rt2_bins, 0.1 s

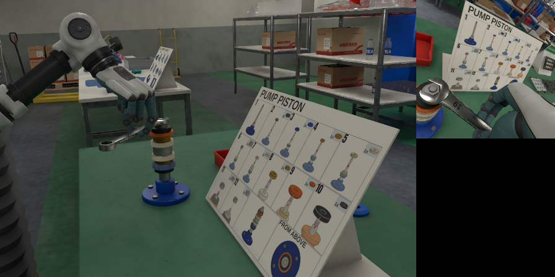R 429 -369 1001, 1 4 -100, 75 -66 -2, 14, tips 16 29 125, 23 58 125, 6 57 124, -10 43 56, -22 42 51. Base. Camera 265 -1150 1209, 36 89 -29, 92 -39 -4

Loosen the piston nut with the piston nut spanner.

0 131 126 127 127 127 137 255 128 128 128 128 128 128 128 128 128 128 128 128 128 128 128 128 128 128
